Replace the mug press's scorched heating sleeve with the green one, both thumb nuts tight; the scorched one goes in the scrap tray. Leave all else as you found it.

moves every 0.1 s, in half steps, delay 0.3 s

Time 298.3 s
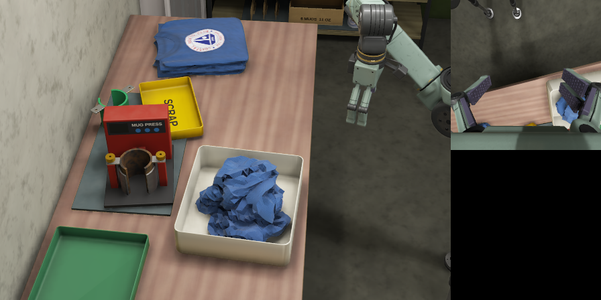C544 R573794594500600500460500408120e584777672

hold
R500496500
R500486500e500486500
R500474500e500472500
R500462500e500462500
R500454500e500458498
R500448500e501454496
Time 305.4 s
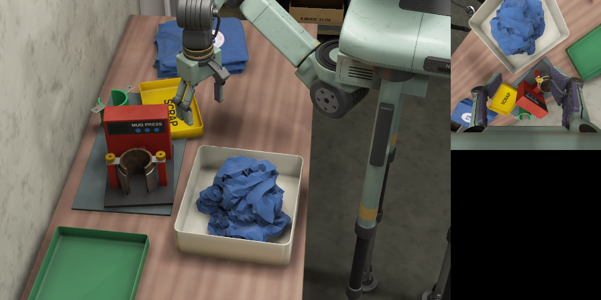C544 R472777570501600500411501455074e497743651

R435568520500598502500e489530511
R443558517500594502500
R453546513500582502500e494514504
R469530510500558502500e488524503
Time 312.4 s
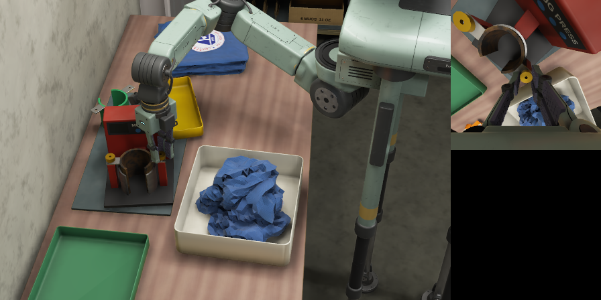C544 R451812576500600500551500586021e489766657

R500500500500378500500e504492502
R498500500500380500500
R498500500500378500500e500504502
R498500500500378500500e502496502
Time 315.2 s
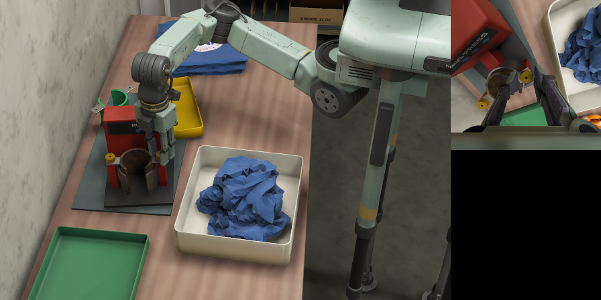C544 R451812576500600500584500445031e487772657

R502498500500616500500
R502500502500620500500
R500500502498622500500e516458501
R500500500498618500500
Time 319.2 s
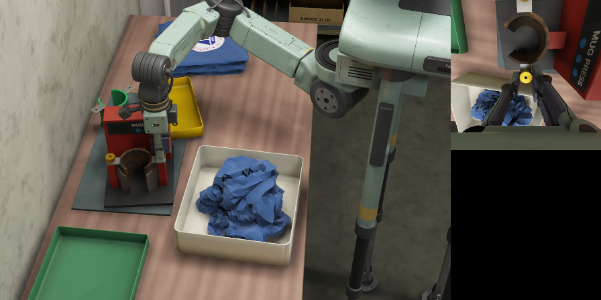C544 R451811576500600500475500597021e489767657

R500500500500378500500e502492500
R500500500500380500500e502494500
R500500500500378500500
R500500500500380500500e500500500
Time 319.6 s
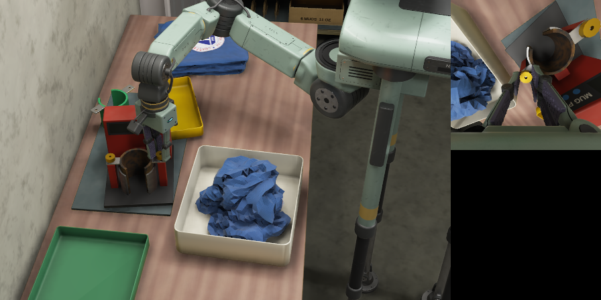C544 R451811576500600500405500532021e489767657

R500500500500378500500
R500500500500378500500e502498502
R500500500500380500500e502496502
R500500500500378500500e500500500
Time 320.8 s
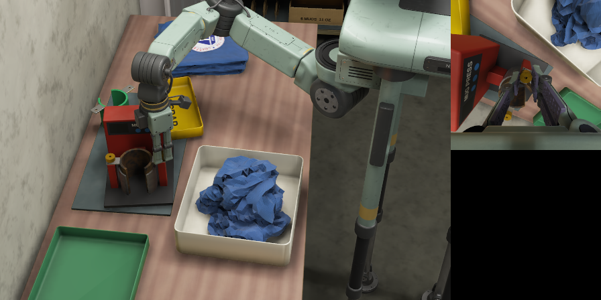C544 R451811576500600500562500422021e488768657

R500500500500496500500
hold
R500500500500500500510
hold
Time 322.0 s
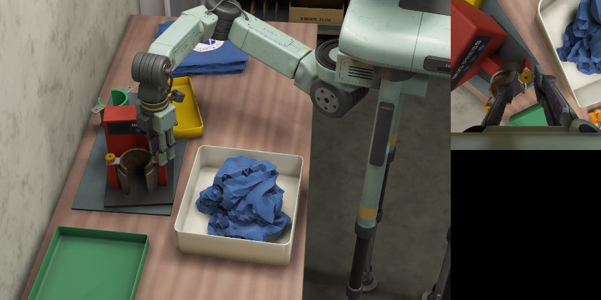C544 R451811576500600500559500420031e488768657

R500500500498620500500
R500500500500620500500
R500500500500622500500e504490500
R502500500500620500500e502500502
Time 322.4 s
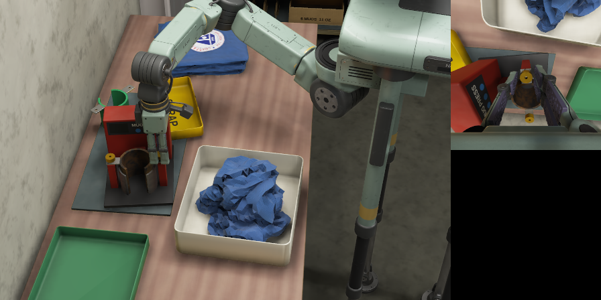C544 R451811576500600500476500403031e491760657

R500500500498620500500e498508502
R500500500500622500500
R500500500500622500500e500502502
R500500500500620500500e500500500
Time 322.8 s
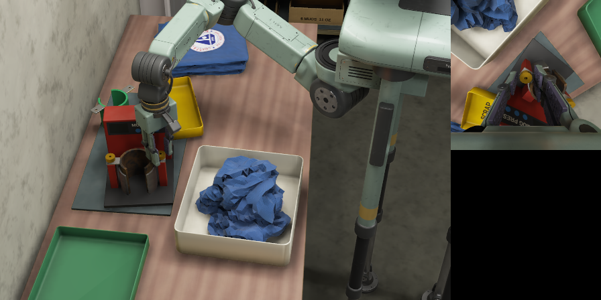C544 R451811576500600500405500469031e492758657

R500500498498620500500e498508502
R500498500500622500500e502496500
R500500500500620500500e498504500
R500500500500620500500e500498500
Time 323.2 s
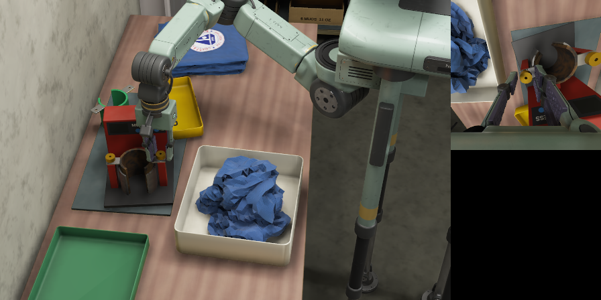C544 R451811576500600500411500546031e492758657

R500502498500618500500e498506500
R500500500500620500500e502498500
R500500500500622500500e498506500
R500498500500620500500e500498500
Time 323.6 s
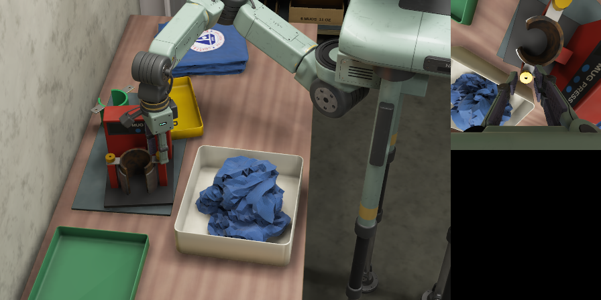C544 R451811576500600500479500598031e492758657

R500500500500620500500e500498500
R500500500500620500500e502496500
R500502500498622500500e504492500
R498500500500622500500e502498502
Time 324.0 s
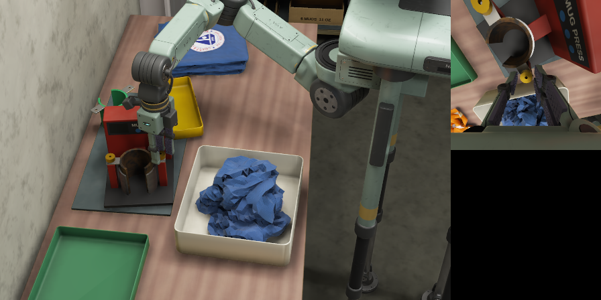C544 R451811576500600500571500571031e492758657

R498498500500614500487
R500500500500574500500
hold
hold
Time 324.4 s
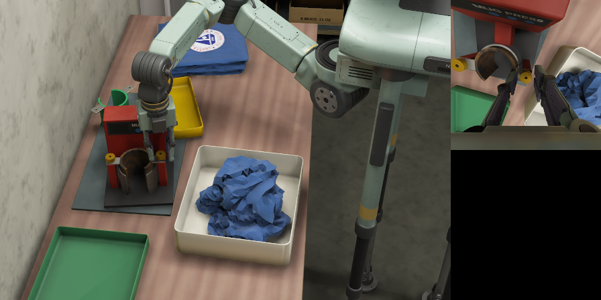C544 R451811576500600500600500494029e493756656

hold
hold
R500500500500492498496
R500500500500450500500
R500500500500406500500e484540505
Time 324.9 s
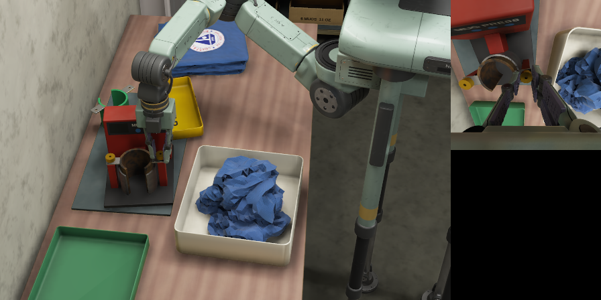C544 R451811576499600500600501490021e493755656

R502500500500384500500
R502500500500382500500
R502500500500380500500
R500500500500380500500
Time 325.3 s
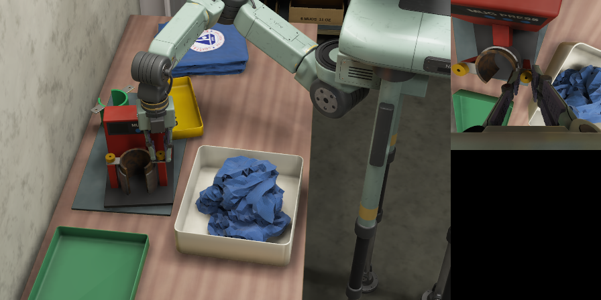C544 R451811576500600500593500536021e491761657

R500500500500378500500e496510500
R500500500500380500500
R500500500500380500500e498506500
R500500500500378500500e502496500
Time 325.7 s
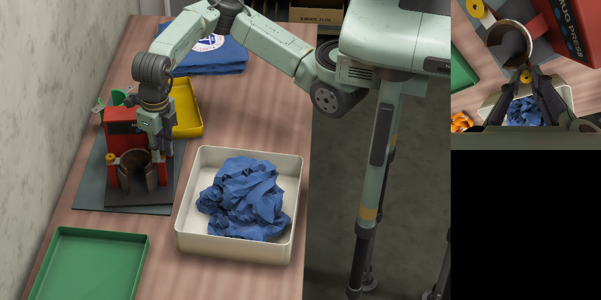C544 R451811576500600500520500598021e489766657

R500500500500380500500
R500500500500378500500e502496502
R500500500500380500500
R500500500500378502500e502496502
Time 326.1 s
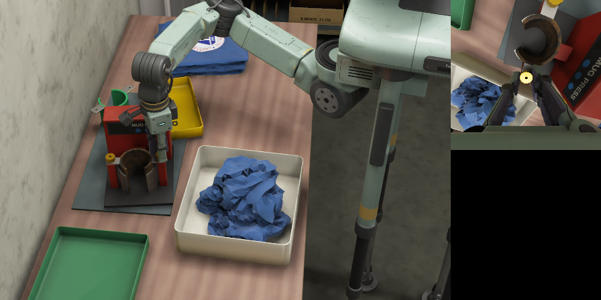C544 R451811576500600500445500584021e488768657

R498500500500380502500e502494500
R498500500500380500500
R498500500500380500500e502498502
R498500500500382500500
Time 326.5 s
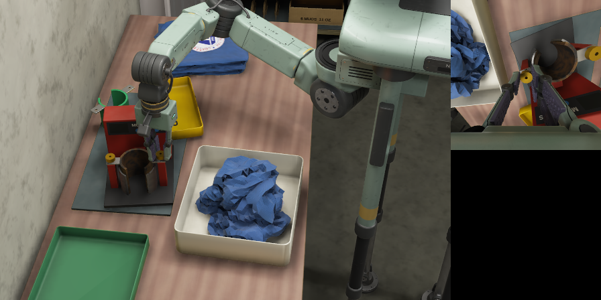C544 R452811576500600500400500499021e489767657

R498500500500382500500e502494500
R498500500500378500500e502494500
R500500498500380500500e498506500
R500500498500380500500e500498500
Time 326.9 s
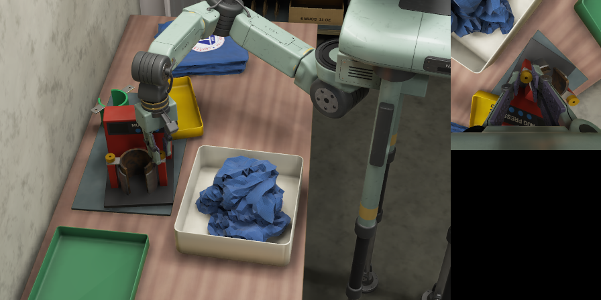C544 R451811577500600500438500421021e488767657

R500500498500378500500
R500500498500378500500e498506500
R500500498498378500500e502498502
R500500498498386500500
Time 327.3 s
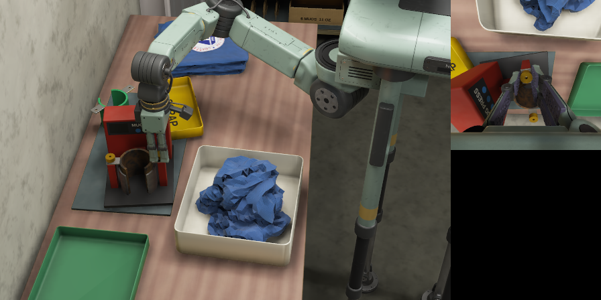C544 R451811577500600500511500401021e488768657

R500500498500430500500
R500500500500472500500
hold
hold
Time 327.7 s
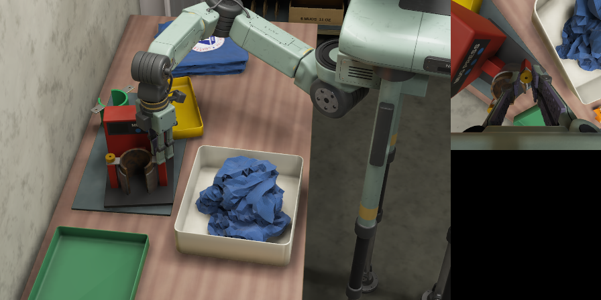C544 R451811576500600500581500441021e488769657

R500500500500500500510
hold
hold
hold
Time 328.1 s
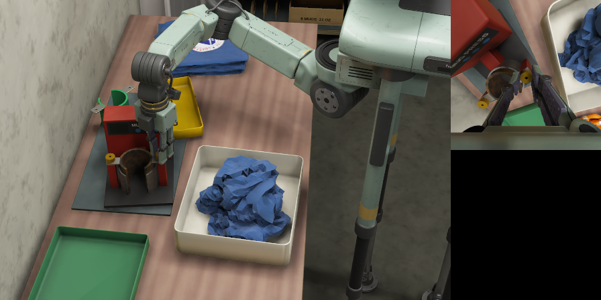C544 R451811576500600500584500445022e488769657

R500500500500508500500
R500500500500550500500
R500500500500594500500
R500500500500616500500e516460503
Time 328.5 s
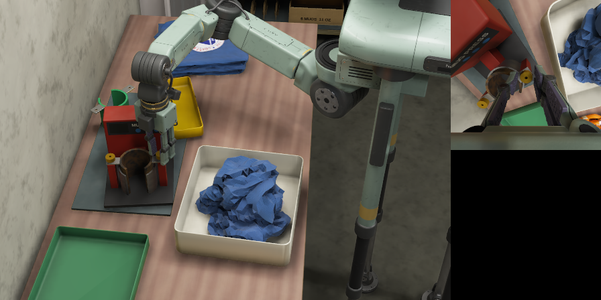C544 R451811576500600500583500445031e488769657

R500500500500620500500
R500500500500618500500
R500500500498620500500
R500498502498618500500e506488502
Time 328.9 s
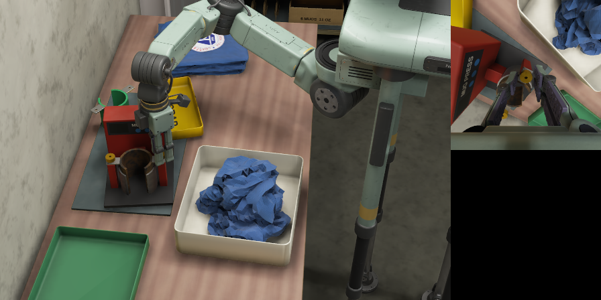C544 R451811576500600500531500405031e490762657

R502500502500620500500e504494502
R500500500500620500500e498506500
R500500500500620500500
R500500500498620500500e498506502
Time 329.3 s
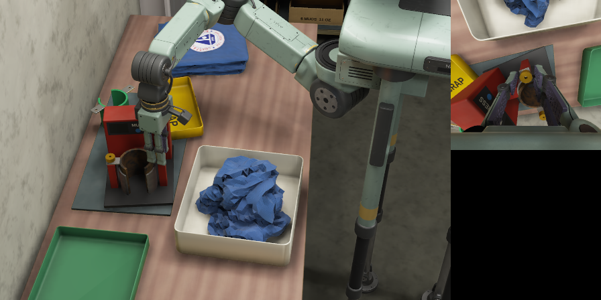C544 R451811576500600500446500416031e492758657

R500500500500622500500e498502500
R500500498500618498500e496510502
R500500498500620500500
R500500500500618500500e500500500
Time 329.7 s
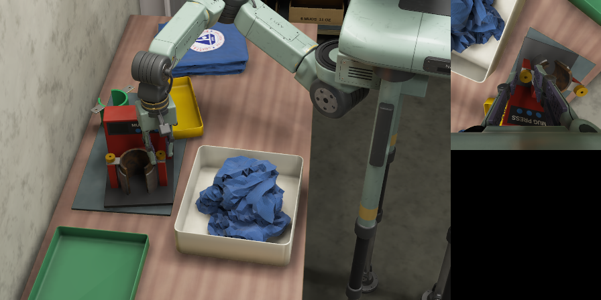C544 R451811576500600500400500499031e492758657

R500500500500618500500e500500502
R500500500500622500500e498508502
R500500500500622500500e502498500
R500500500500620500500e498506500
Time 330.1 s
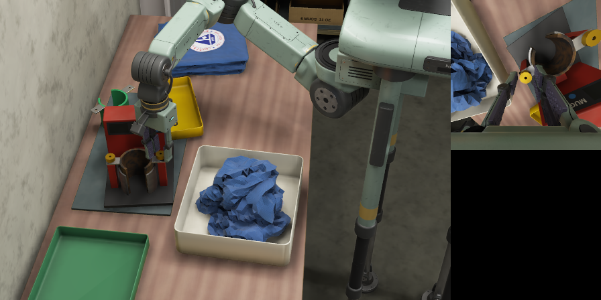C544 R451811576500600500427500568031e492758657

R500500500500618500500e500500500
R500500500500618500500e500496498
R500500500500620500500e500496498
R500500500500622500500e500500500
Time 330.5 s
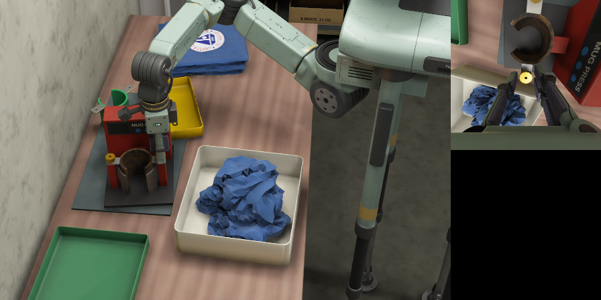C544 R451811576500600500517500599031e492758657

R500502500500622500500e500502500
R500500500500620500500
R500498500500612500487
R500498500500568500500e508480498
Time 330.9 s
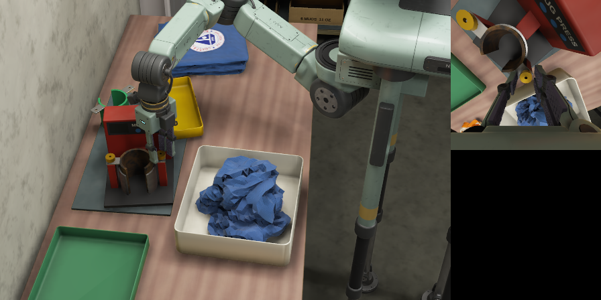C544 R451811576500600500581500558031e492758657

R498500500500526500500
hold
hold
hold
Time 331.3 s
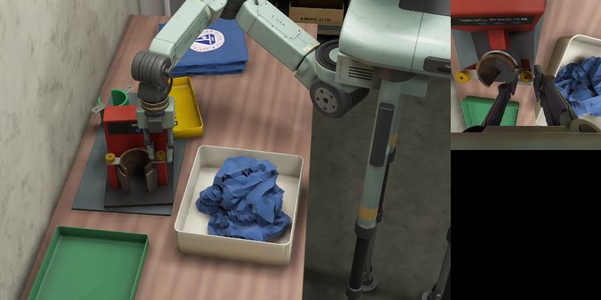C544 R451811576500600500600500497022e494754656

R500500500498492500496
R500500500500450500500
R500500500500406500500
R500500500500386500500
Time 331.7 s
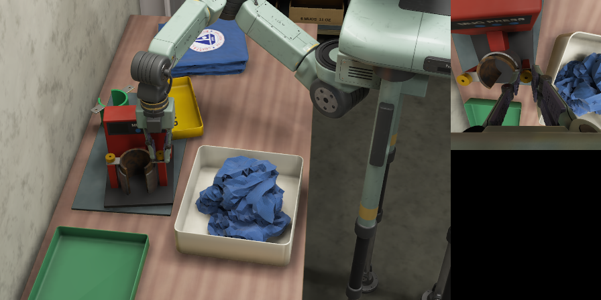C544 R451811576500600500600500504021e494754656

R502500500500382500500
R502500500500380500500e484540501
R500500500500380500500
R500500500500380500500
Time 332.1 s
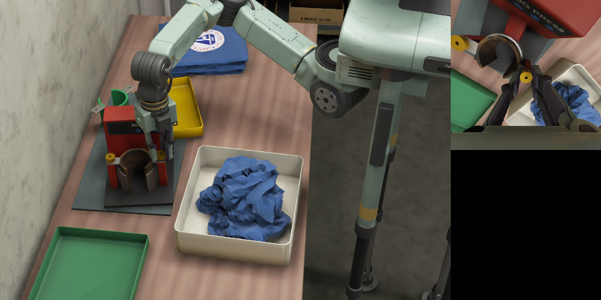C544 R451811576500600500572500569021e491761657

R500500500500384502500e498506500
R500500500500380502500
R500500500500380500500e500500500
R500500500500380500500e502494500
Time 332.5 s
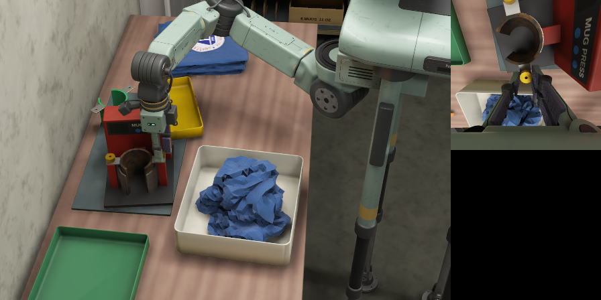C544 R451811576500600500493500600021e489767657

R500500500500380500500
R500500500500382500500e500500500
R500500500500380500500
R500500500500380502500e504492502
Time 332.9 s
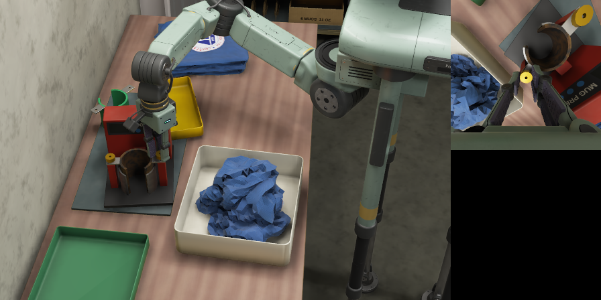C544 R451811576500600500413500549021e488767657

R500500500500382500500e502494500
R500500500500380500500e498506500
R500500500500382500500e500498500
R500500500500378500500
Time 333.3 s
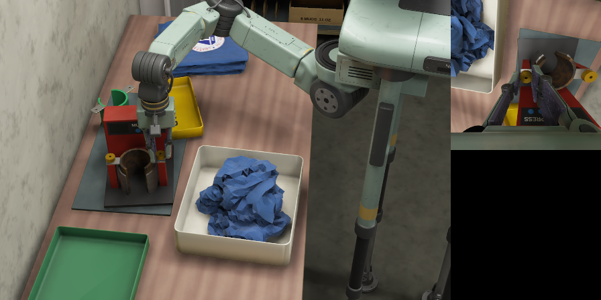C544 R451811576500600500407500464021e489767657

R500500500500380500500e502498502
R498500500500384500500e502494500
R500498500500380500500e500500500
R500498498500380500500e502494500
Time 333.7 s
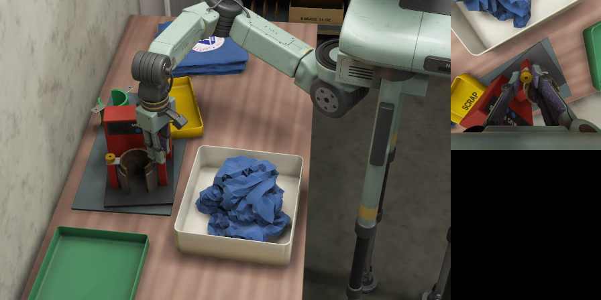C544 R451811576500600500469500405021e488767657

R500500500500382500500
R500498500500384500500
R500498500500390500500
R500498500500428500500
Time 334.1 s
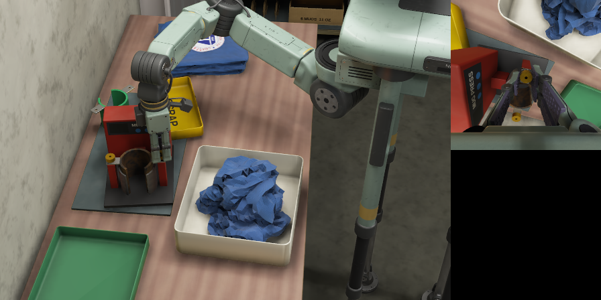C544 R451811576500600500544500410021e488767657

R500498500500474500500
hold
hold
R500490500500500500490
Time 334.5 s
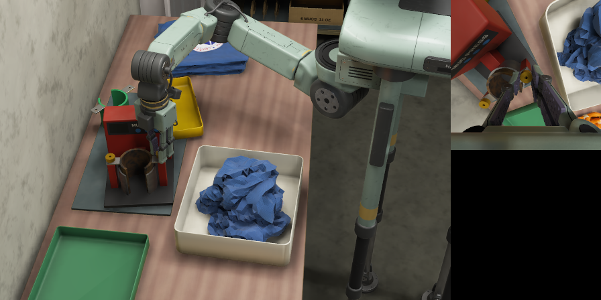C544 R451810576500600500584500445021e487772656

R500478498500502500500
R501476486500512500500
R502480474500526500500
R502496466500548500500
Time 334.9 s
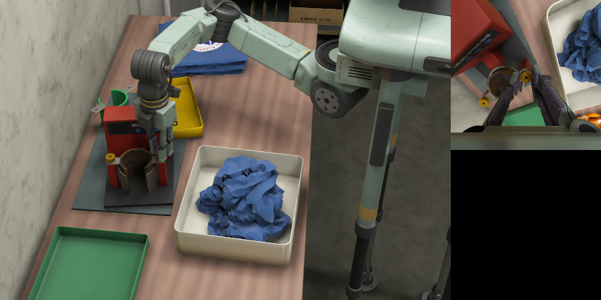C544 R451808576500600500583500444021e487771656

R502510462500572500500
R502522458500588500500e495472474
R499526454500596502500
R493534446498598502500
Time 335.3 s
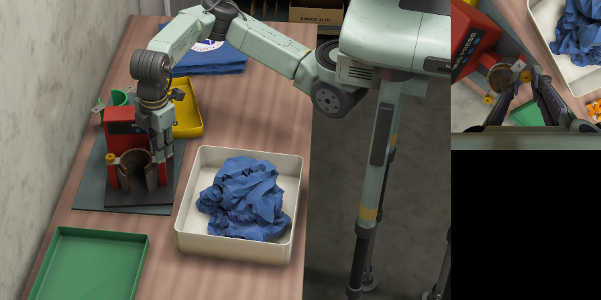C544 R452807570500600500560500420021e485766651

R486542439498598500500
R474546437498600500500
R467546442498602500500
R463546452498600500500
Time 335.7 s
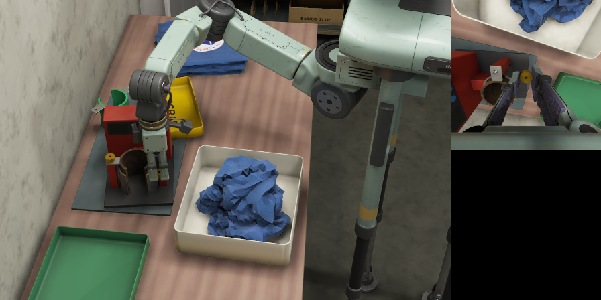C544 R450814558500600500492500400021e482762642

R464546460500598500500
R468550468500594502500
R477554477500582502500
R487552487498562502500
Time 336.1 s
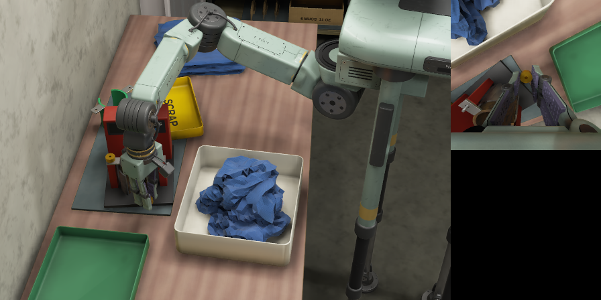C544 R443825547501600500427501432021e477762631

R494542494498538500500
R498528500500518500500
R500518500
R500512500
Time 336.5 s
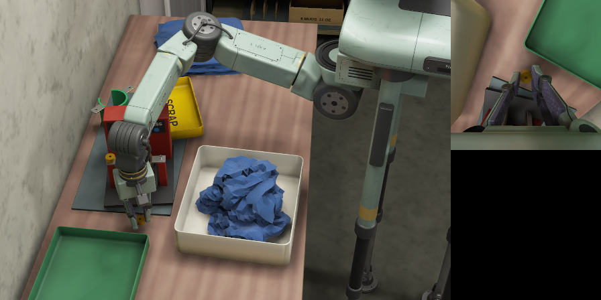C544 R440836544500600500404500473021e476765627

R500508500
hold
R500500500500500500514
hold
